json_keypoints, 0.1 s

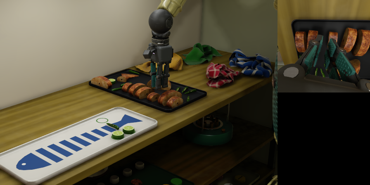R 580 -249 80, 0 1 -100, 67 -74 -1, 16. Base. Camera 353 1331 656, 18 -92 -36, -98 -19 0
{"arm": {"points": [580.4, -249.6, 200.5, 568.1, -235.2, 80.6, 592.6, -262.2, 80.4]}, "base": [0.0, 0.0, 0.000]}

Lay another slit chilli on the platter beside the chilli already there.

{"arm": {"points": [566.7, -282.1, 200.3, 552.1, -270.3, 80.3, 580.7, -292.9, 80.2]}}
